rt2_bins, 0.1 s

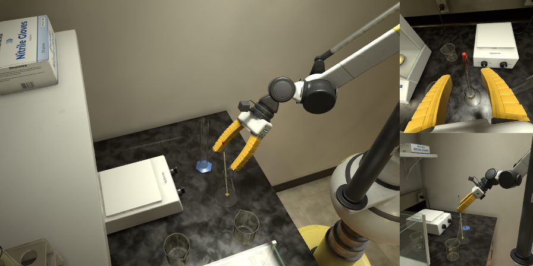R 178 528 1123, -19 69 -70, 96 27 0, 66. Camera -352 789 1860, 65 -22 -73, -33 -94 0

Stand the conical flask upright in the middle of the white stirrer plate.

0 128 127 116 130 128 128 94
